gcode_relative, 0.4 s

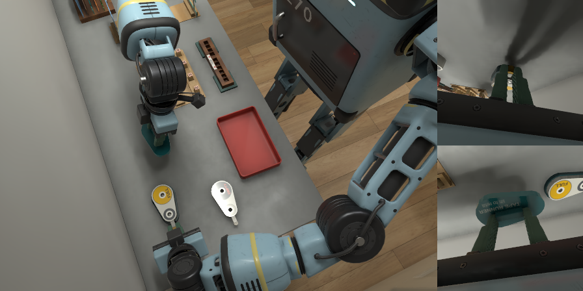R 477 -46 129, 26 -3 -96, 14 99 1, 41. L 549 161 25, -9 -63 -77, 99 -15 1, 9. Base. Camera 530 330 856, -21 -34 -92, -85 53 0

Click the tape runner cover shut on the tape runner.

T1 G91 G1 X0.0 Y0.0 Z0.0 A0.0 B0.0 C0.0 S30.9
T2 G91 G1 X-0.2 Y-0.2 Z-3.4 A0.0 B0.0 C0.0 S0.3
